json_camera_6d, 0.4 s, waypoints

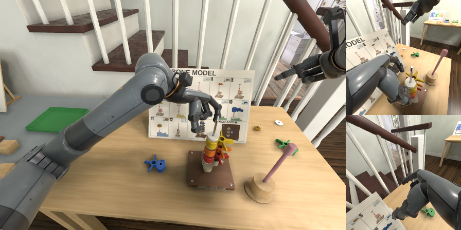R 370 -125 474, -38 17 91, 89 -19 41, 54, tips 17 -1 124, 28 94 125, 6 44 75, -13 40 66. L 103 33 434, 36 91 21, -69 41 -60, 26, tips 17 -17 108, 27 -76 110, 6 -44 75, -13 -41 66. Base. Head 3 39. Camera 1261, 0 -77 -63
{"right": {"position": [0.370, -0.125, 0.474], "rotation": [-0.243, -0.967, 0.081, 0.894, -0.191, 0.405], "gripper": 0.054, "thumb": [0.017, -0.001, 0.124], "index": [0.028, 0.094, 0.125], "middle": [0.006, 0.044, 0.075], "ring": [-0.013, 0.040, 0.066]}, "left": {"position": [0.103, 0.033, 0.434], "rotation": [0.633, -0.067, -0.771, -0.687, 0.410, -0.600], "gripper": 0.026, "thumb": [0.017, -0.017, 0.108], "index": [0.027, -0.076, 0.110], "middle": [0.006, -0.044, 0.075], "ring": [-0.013, -0.041, 0.066]}, "base": [0.000, 0.000, 0.000], "head": [0.051, 0.685]}

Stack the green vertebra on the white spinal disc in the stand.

{"right": {"position": [0.395, -0.042, 0.510], "rotation": [-0.282, -0.922, 0.265, 0.918, -0.179, 0.355], "gripper": 0.042, "thumb": [0.017, 0.006, 0.123], "index": [0.027, 0.087, 0.125], "middle": [0.006, 0.044, 0.075], "ring": [-0.013, 0.040, 0.066]}, "left": {"position": [0.034, -0.011, 0.446], "rotation": [0.711, -0.170, -0.682, -0.545, 0.480, -0.688], "gripper": 0.027, "thumb": [0.017, -0.017, 0.108], "index": [0.027, -0.076, 0.110], "middle": [0.006, -0.044, 0.075], "ring": [-0.013, -0.041, 0.066]}, "base": [0.000, 0.000, 0.000], "head": [0.051, 0.685]}
